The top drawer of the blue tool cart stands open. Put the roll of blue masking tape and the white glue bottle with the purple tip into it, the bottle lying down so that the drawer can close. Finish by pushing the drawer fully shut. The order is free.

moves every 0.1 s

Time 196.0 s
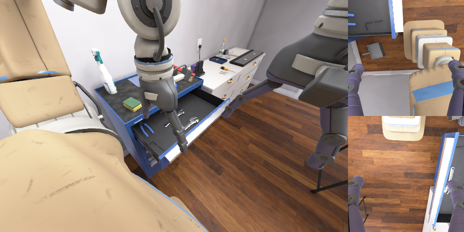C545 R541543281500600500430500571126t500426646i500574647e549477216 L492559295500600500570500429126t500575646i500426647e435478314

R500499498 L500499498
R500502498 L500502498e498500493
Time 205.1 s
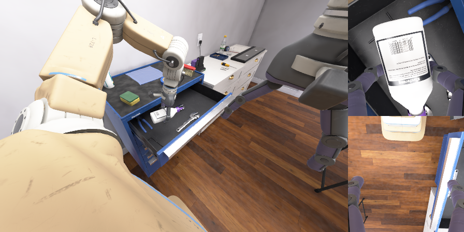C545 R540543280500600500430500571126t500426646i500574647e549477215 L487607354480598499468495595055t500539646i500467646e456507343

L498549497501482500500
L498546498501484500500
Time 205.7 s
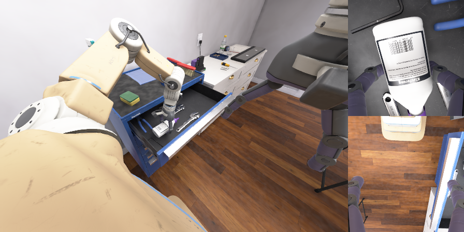C545 R540543280500600500430500571126t500426646i500574647e549477215 L486631354481598495448494585055t500539646i500467646e461523348

L500509498e512500498
L500504498t500481496i500529491e506500499
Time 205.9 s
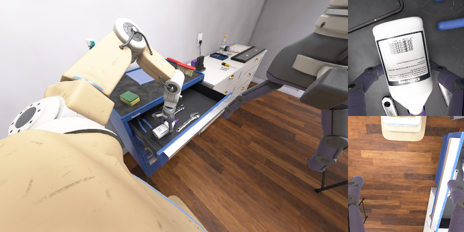C545 R540543280500600500430500571126t500426646i500574647e549477215 L486633354481598495448494585055t500539646i500467646e463523348

L500500499t500493499i500510498e505500499
L499500499t500501500i500499500
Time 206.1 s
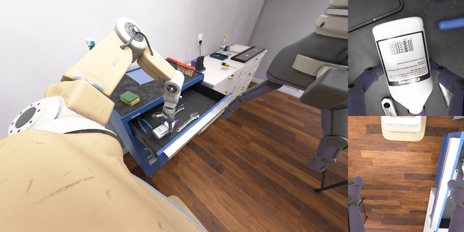C545 R540543280500600500430500571126t500426646i500574647e549477215 L486633354481598495448494585057t500540646i500466646e464523348

Lt500503500i500497500
Lt500504500i500495500
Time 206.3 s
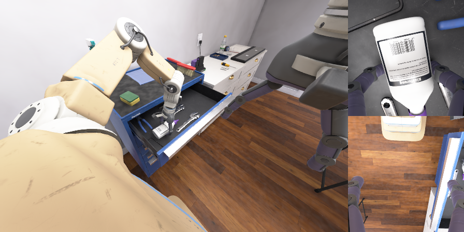C545 R540543280500600500430500571126t500426646i500574647e549477215 L486633354481598495448495585061t500543646i500465646e464523348

Lt500513500i500482500
Lt500514500i500479500
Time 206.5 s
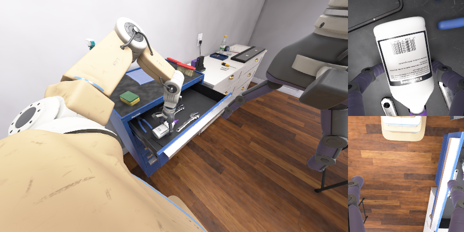C545 R540543280500600500430500571126t500426646i500574647e549477215 L486633354481598495448495585075t500550646i500458646e464523348

Lt500506500i500479500
Lt500498500i500485499
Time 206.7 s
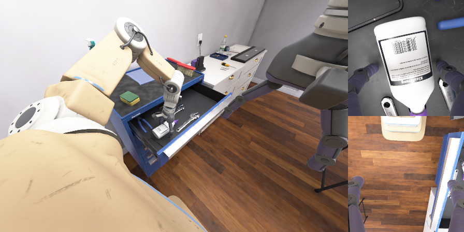C545 R540543280500600500430500571126t500426646i500574647e549477215 L486633354481598495448495585091t500554646i500447646e464522348

L500495498i500490499
L500483498
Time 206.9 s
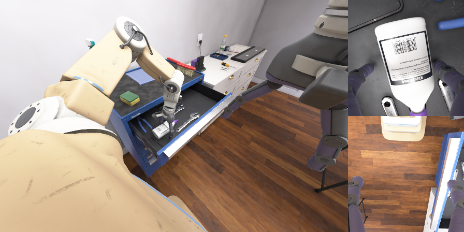C545 R540543280500600500430500571126t500426646i500574647e549477215 L486633354481598495448495585093t500552646i500442646e464522348

L499470500502500499500i500504500
L495463502505499495500i500508501
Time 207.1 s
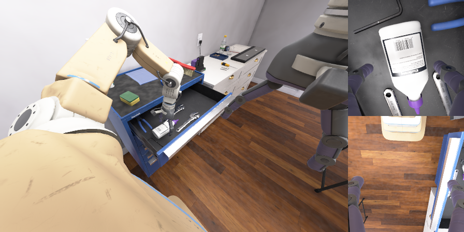C545 R540543280500600500430500571126t500426646i500574647e549477215 L486625354483599497448494585092t500551646i500442646e461518347

L492462505508497491500i500508501
L490464507510496488500i500505501
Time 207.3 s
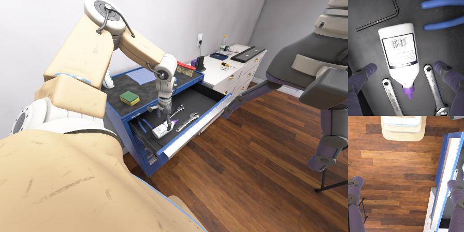C545 R540543280500600500430500571126t500426646i500574647e549477215 L484617356491600503445492583087t500551646i500447646e452512346

L490467508511496487500
L489468508512496486500
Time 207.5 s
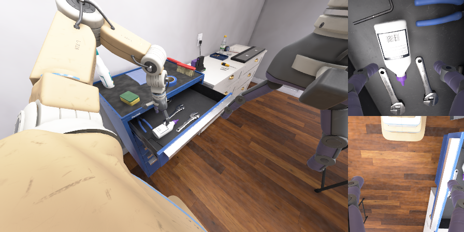C545 R540543280500600500430500571126t500426646i500574647e549477215 L482610358502599512442491581086t500551646i500449647e440510343

L490469508512496486500i500501500
L490468508512496486500
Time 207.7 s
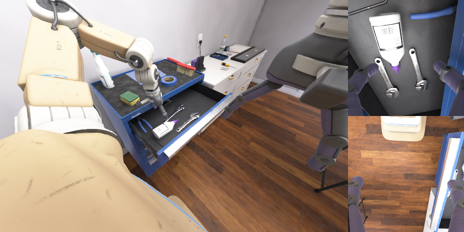C545 R540543280500600500430500571126t500426646i500574647e549477215 L480603361512597521438491578085t500551646i500449647e427511340

L490469508512496487500
L491471508512496488500e457532486
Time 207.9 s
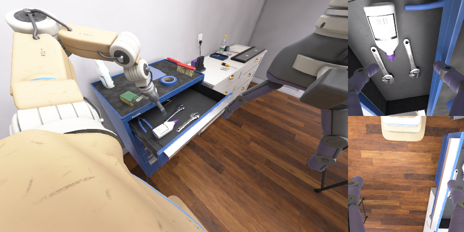C545 R540543280500600500430500571126t500426646i500574647e550477215 L478597363521593530435490575085t500551646i500449647e415516336

L492473509511496489500t500505500i500495500e465541489
L493479509508496491500t500517500i500483500e477542493
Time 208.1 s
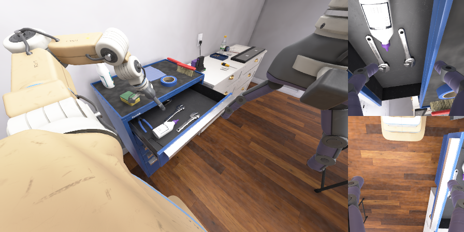C545 R541543280500600500430500571126t500426646i500574647e550477215 L477592365528589537432491573091t500554646i500447647e407526334

L497486507505498494500t500519501i500478500e489524495
L499489506504499496500e491475485
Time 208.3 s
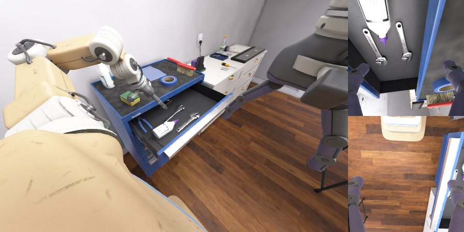C545 R541543280500600500430500571126t500426646i500574647e550477215 L477590367531586540431491572122t500569647i500430647e405532332

L498488508504498496500e492435472
L497486508504498495500t500504499i500498500e495449474
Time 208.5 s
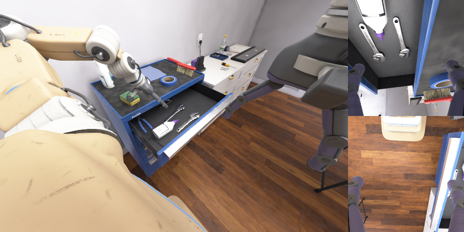C545 R541543280500600500430500571126t500426646i500574647e550477215 L476587369532584543430491570126t500571647i500426647e403518327

L497485512505498494500e494482484
L500486529504497494500e496504498
